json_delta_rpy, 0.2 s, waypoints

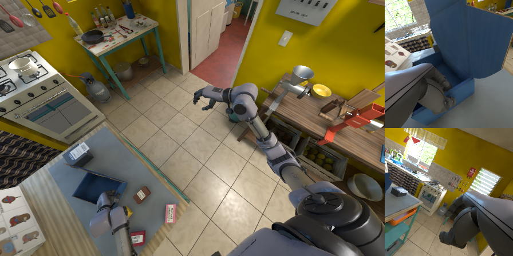R 540 -271 406, 28 35 -89, 83 39 41, 36, tips 15 22 124, 23 72 125, 5 73 125, -13 73 122, -34 73 109. L 455 338 67, 19 -28 -94, -83 -56 0, 5, tips 15 -36 124, 21 -56 126, 5 -54 125, -11 -52 121, -29 -52 110. Base. Camera 215 -33 913, 41 -24 -88, -51 -86 0

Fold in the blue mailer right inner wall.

{"right": {"position": {"x": 0.1, "y": -0.1, "z": 0.1}, "thumb": {"thumb_x": -0.5, "thumb_y": 0.0, "thumb_z": -0.1}, "index": {"index_x": -0.2, "index_y": 0.1, "index_z": 0.0}, "middle": {"middle_x": 0.0, "middle_y": 0.4, "middle_z": 0.1}, "ring": {"ring_x": -0.5, "ring_y": 0.8, "ring_z": 0.0}, "little": {"little_x": -0.4, "little_y": 0.1, "little_z": 0.0}}, "left": {"position": {"x": -9.5, "y": 14.6, "z": 0.1}, "rotation": {"roll": 0.0, "pitch": 0.1, "yaw": -8.5}, "grip": 0.00, "thumb": {"thumb_x": 1.7, "thumb_y": -19.3, "thumb_z": -7.4}, "index": {"index_x": -1.0, "index_y": 15.2, "index_z": -6.1}, "middle": {"middle_x": 0.0, "middle_y": 5.9, "middle_z": -2.5}, "ring": {"ring_x": 0.0, "ring_y": 1.2, "ring_z": -0.2}, "little": {"little_x": -0.2, "little_y": 0.1, "little_z": 0.0}}, "base": {"forward": 0.1, "left": -0.1, "turn_left": 0.0}}
